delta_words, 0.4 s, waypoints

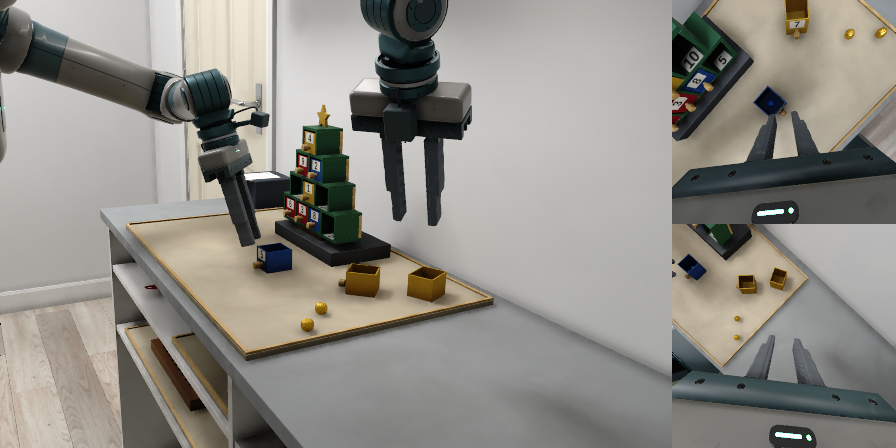R 107 188 763, 16 93 34, 91 0 -42, 34. L -144 320 1074, 29 96 -3, -16 2 -99, 28. Base. Camera 395, 1 26 96, 100 -3 0

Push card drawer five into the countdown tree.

R near 1 L left 19 down 18 near 15 tipaway 2 ccw 38 tipright 13 B500500500
